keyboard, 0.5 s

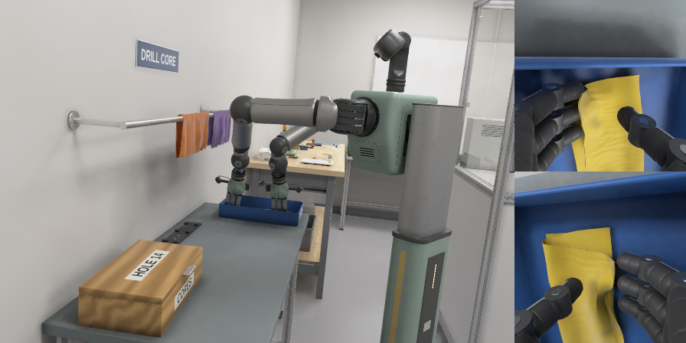R 139 493 1881, 14 93 33, -15 35 -92, 32, tips 0 -26 145, 23 24 146, 0 24 146, -23 24 146. L -63 495 1918, -6 93 36, 23 -34 91, 32, tips 0 25 145, 23 -24 147, 0 -24 146, -23 -24 147. Base. Camera 534, 1 17 98, 100 -7 0

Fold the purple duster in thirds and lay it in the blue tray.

R> r44 s3 k2 j1 L> a1 r44 s2 k3 q1 j1
